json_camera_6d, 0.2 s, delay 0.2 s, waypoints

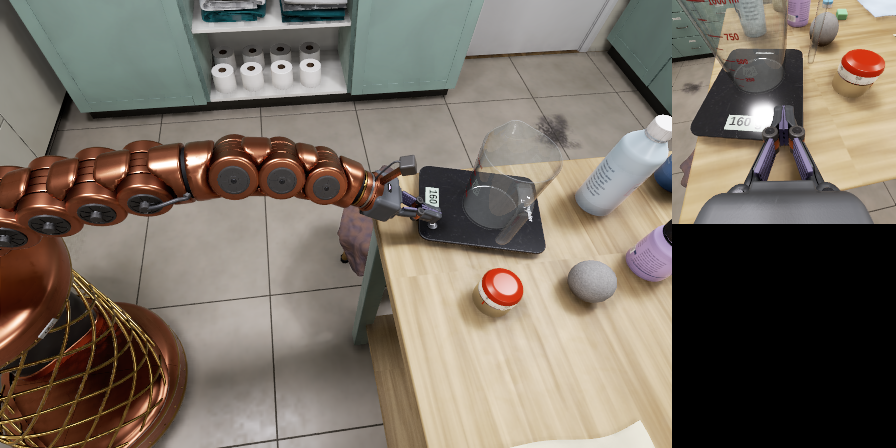R 175 -18 747, 88 28 38, -3 84 -55, 0. Camera 673, 3 -54 -84
{"arm": {"position": [0.175, -0.018, 0.747], "rotation": [0.469, -0.471, -0.747, -0.028, 0.837, -0.546], "gripper": 0.000}}

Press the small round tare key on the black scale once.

{"arm": {"position": [0.177, -0.007, 0.768], "rotation": [0.464, -0.476, -0.747, -0.036, 0.832, -0.553], "gripper": 0.000}}
